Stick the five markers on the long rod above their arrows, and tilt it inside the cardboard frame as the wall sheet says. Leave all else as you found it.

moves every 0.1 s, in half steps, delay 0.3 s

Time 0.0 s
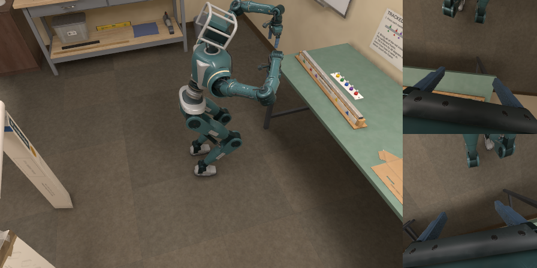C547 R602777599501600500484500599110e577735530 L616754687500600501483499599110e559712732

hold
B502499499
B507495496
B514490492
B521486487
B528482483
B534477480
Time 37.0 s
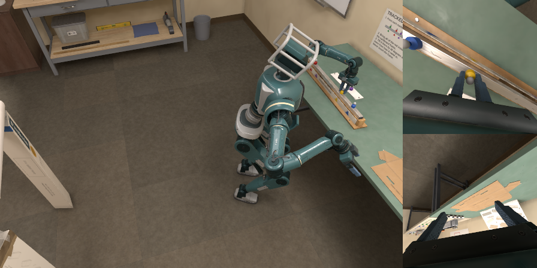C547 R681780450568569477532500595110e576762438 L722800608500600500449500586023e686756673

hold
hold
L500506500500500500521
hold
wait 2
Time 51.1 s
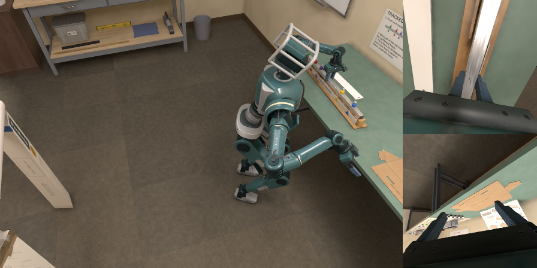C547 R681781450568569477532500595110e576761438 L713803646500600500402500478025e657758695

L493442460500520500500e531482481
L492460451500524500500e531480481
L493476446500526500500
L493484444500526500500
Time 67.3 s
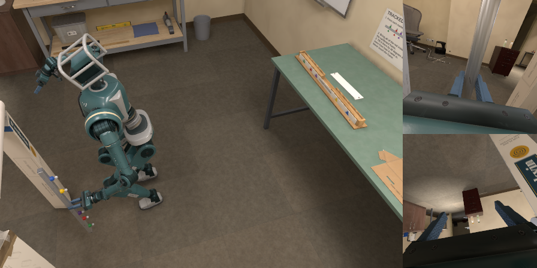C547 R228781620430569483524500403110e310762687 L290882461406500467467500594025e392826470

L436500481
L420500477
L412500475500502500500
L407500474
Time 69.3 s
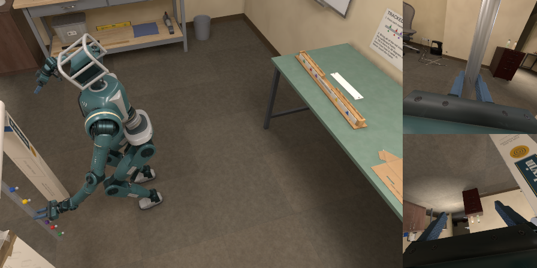C547 R228781620430570483524500403110e310762687 L243882446405500468468500595025e344827475

L500496500481500494500
L500494500475500492500
L500494500471500492500
L500492500469500493500
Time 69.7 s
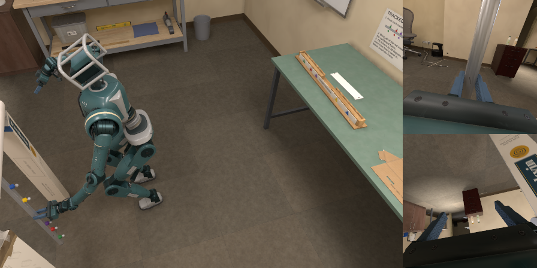C547 R228781620430570483524500403110e310762687 L243882446405501468468511594025e345827474

L500492500469500491500
L500494500469500489500
L500494500471500490500
L500494500471500490500
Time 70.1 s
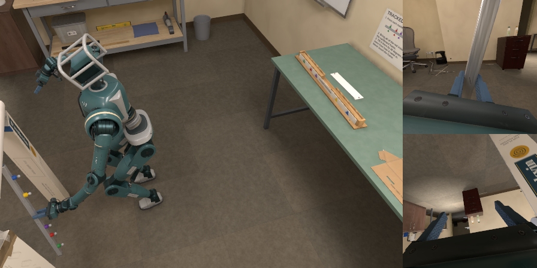C547 R228781620430570483524500403110e310762687 L243881446405500468470536588025e346827474

L500494500471502490500
L500494500473502492500
L500494500480500496500
L500494500484500495500
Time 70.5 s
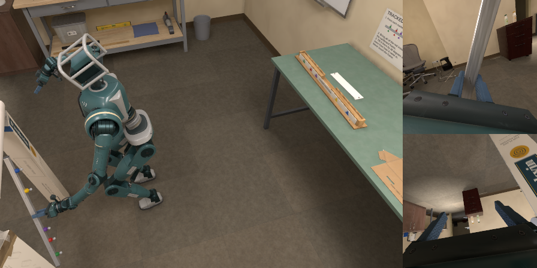C547 R228781620430570483524500403110e310762687 L243880446405501468474558577025e348828473

L500496500488500497500
L500496500492500499500
L500498502
hold
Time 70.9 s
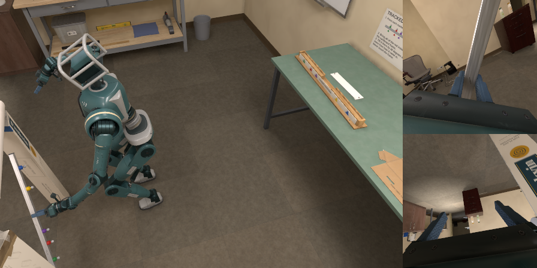C547 R228781620430569483524500403110e310762687 L243880446405500468477569568025e348828473

L502498500500500500500
L500498500
L500498500498500500500
hold
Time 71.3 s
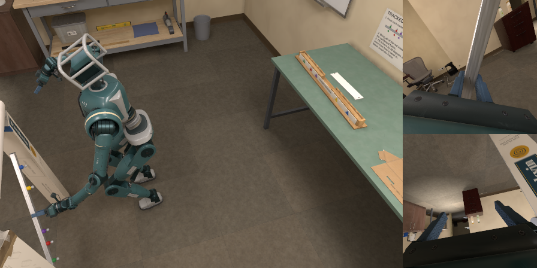C547 R228781620430570483524500403110e310762687 L243879446405500468477570568025e349828473

hold
L512496503
L527496510e542512500
L551494516
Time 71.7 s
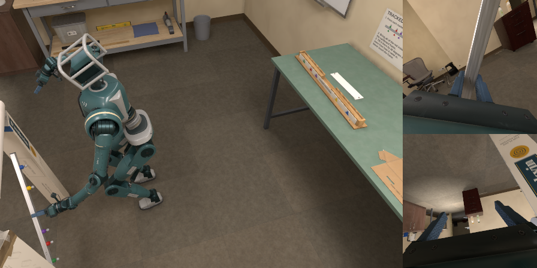C547 R228781620430570483524500403110e310762687 L243879446405500468478571567025e349828473

L574488524
L593484528
L597482532498500502500
L599478532
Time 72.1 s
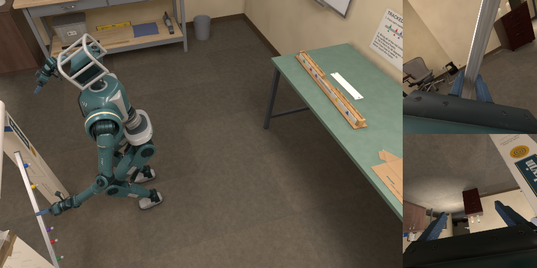C547 R228781620430570483524500403110e310762687 L254878449405501468478571567025e364830472

L595472530502502500500
L576456520506506496500
L551440508507512493500
L522420494511518491500
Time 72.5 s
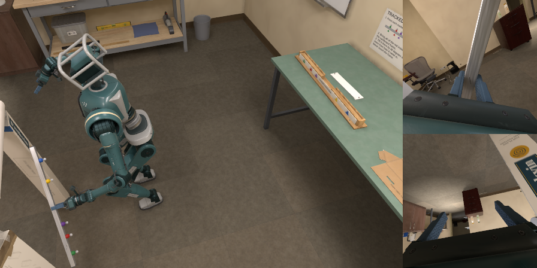C547 R228781620430569482524500403110e310762687 L275874457405502468479570568025e387828472

L501406484513524489500
L493398483515528487500
L493400485513530485500
L495406488511530483500
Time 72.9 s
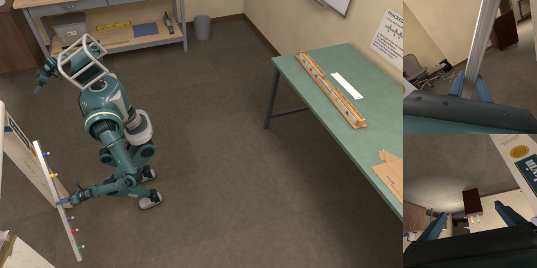C547 R228781620430569483524500403110e310762687 L282859456403513481493565576025e402816462

L499414492511530483500
L502422496509532483500
L506432498504530482500
L510440497500528480500
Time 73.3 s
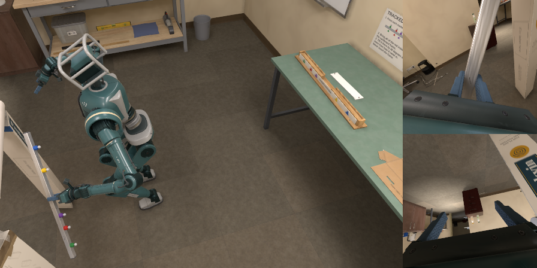C547 R228781620430569483524500403110e310762687 L282839453404527505520555581025e405797446

L512446501496530478500
L514452505494528478500
L515454507492526479500
L515456507490524477500
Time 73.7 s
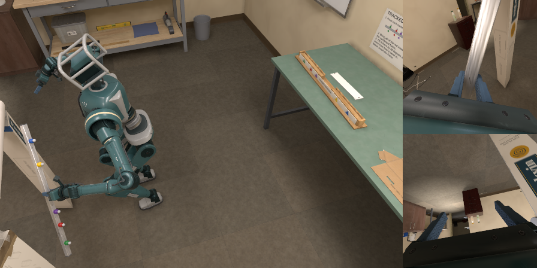C547 R228781620430569483524500403110e310762687 L284826453413543526546549574025e405784439

L515456507486522475500
L515456509484518473500
L515456511484516475500
L515454511482516475500
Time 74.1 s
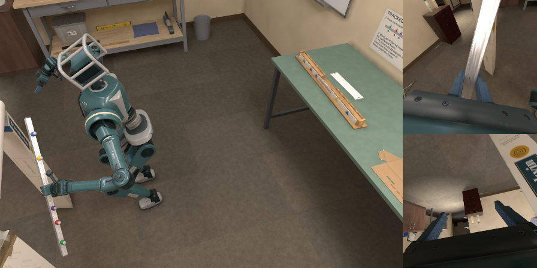C547 R228781620430569483524500403110e310762687 L287817454429561537568543559025e401773435

L513454511482514473500
L511454511482510473500
L509452511480510474500
L509450511480508472500
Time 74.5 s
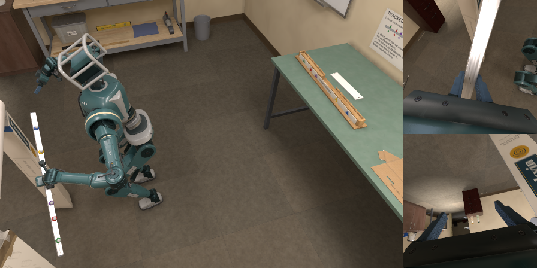C547 R228781620430569483524500403110e310762687 L291807457449579534582534545025e394765431

L509450513480506472500
L509450513480504472500
L509450513480504472500
L509452513482502473500
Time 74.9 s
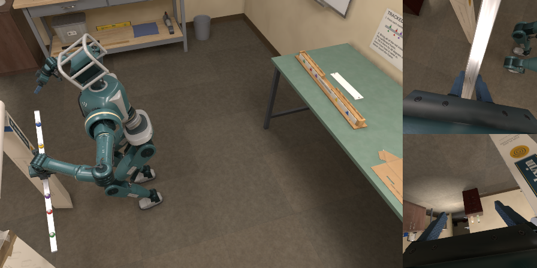C547 R228781620430569483524500403110e310762687 L293797459469593522591522536025e383750428

L509454511482502475500
L507462509484502479500
L505470508489500483500
L504480506493500489500
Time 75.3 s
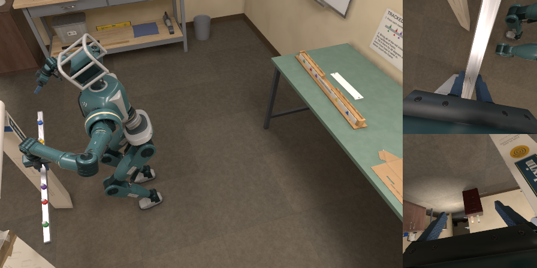C547 R228781620430569483524500403110e310762687 L295787462490599507594507533025e371734431

L502488502495500492500
L500494500
hold
L500498500
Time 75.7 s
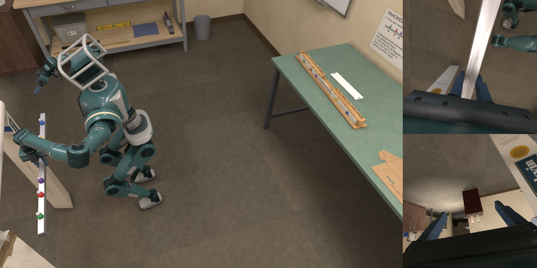C547 R228781620430569483524500403110e310762687 L296782463500600500594500533025e366727434

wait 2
B497502505
B491506513
B485510522
B480514530
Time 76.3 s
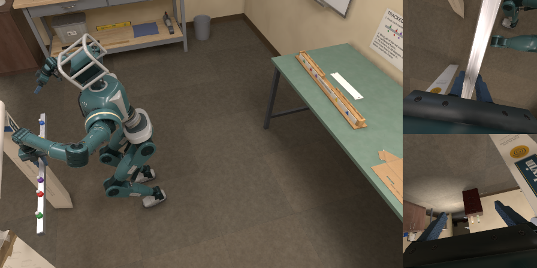C547 R228781619430570482524500403110e309762686 L296782463500600500594500533025e367727434

B474517538
B469520546
B463523554
B459526561
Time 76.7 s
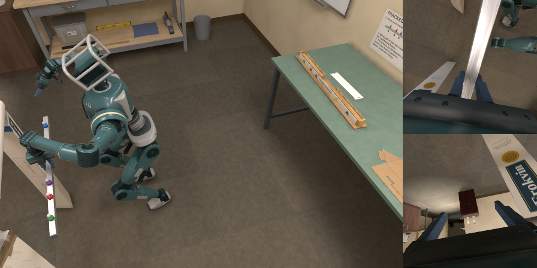C547 R232781607432570477532500405110e309762679 L312782456500600500592500540025e388727432

B455528566
B452529570
B449530575
B447532579
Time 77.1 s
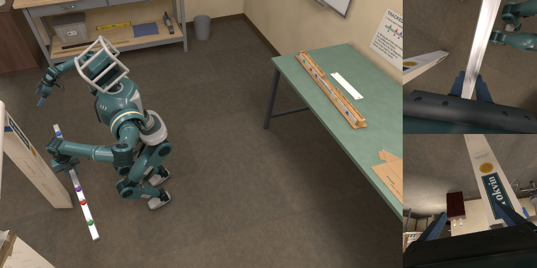C547 R246781580437570466547500412110e309762663 L350782445500600500584500555025e431727435

B446532579
B445533580
B445533581
B445533580
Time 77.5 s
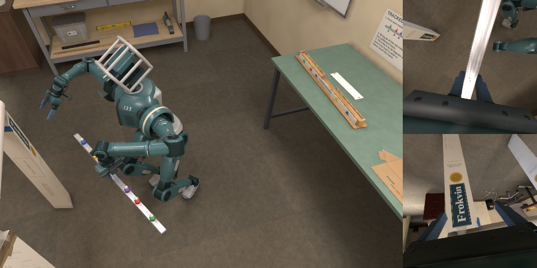C547 R271781549446570452566500425110e313762644 L404782441500600500569500573025e486727451

B447531577
B449531575
B452529571
B455528566
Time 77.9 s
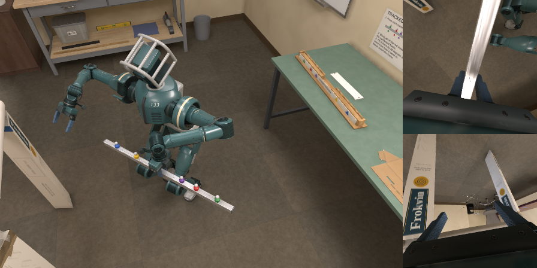C547 R305781523459570441583500444110e323762625 L460782450500600500549500587025e537727480

B459525560
B464523554
B469520547
B474517540
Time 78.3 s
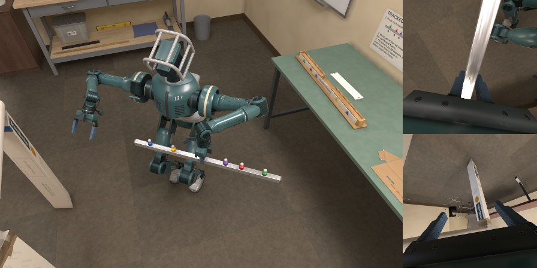C547 R339780507473570433593500462110e334762612 L505782470500600500529500596025e573727513

B479513531
B485510522
B491506514
hold
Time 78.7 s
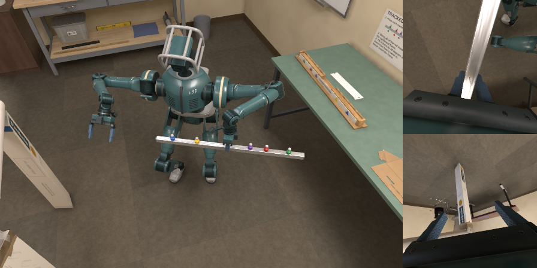C547 R361780501482569430597500475110e341762605 L532782487500600500516500599025e591727536

B502502504
B506505510
B508509518
B511513526
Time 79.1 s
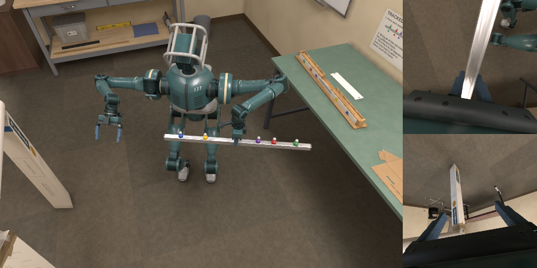C547 R367780500485569430598500479110e343762603 L538782492500600500513500599025e595727541

B514516533
B517519539
B520522545
B522525551
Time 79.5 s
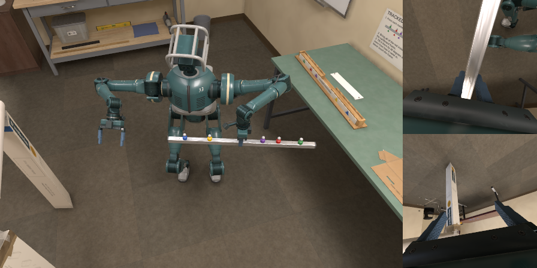C547 R377781489489569429599500485110e348762587 L548782491500600500506500600025e603727545

B525527557
B527530562
B528532566
B530535571
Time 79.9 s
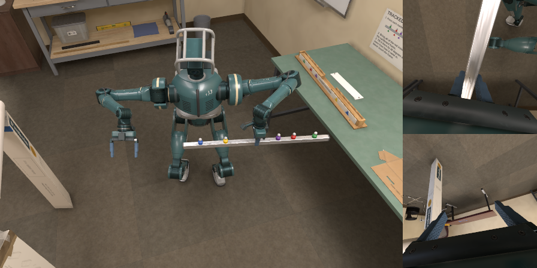C547 R402781466500570428600500499110e360762557 L571782492500600500492500600025e619727554

B531536573
B533538577
B533539579
B534540581
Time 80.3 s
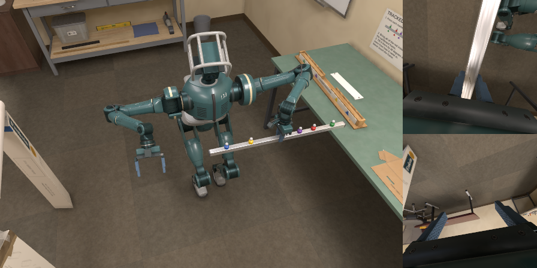C547 R444781439514570430598500520110e385762518 L604782500500600500471500596025e638727571

B535541582
B535542583
B534541582
B534540582
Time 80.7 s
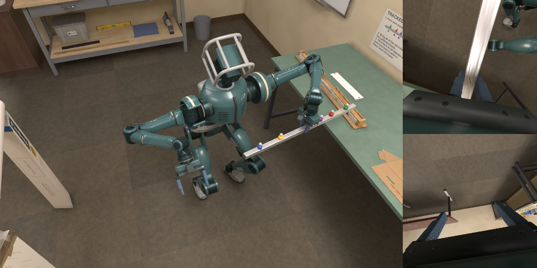C547 R499781419531570435590500543110e423762481 L640782517500600500449500586025e656727595

B534540581
B533539578
B532537576
B531535573
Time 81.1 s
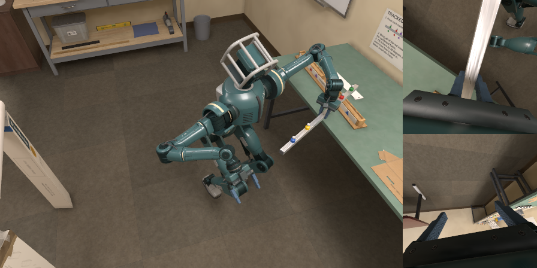C547 R560781413546570445576500565110e470762455 L671782544500600500429500570025e667727623

B530534570
B529533566
B526530560
B524527555
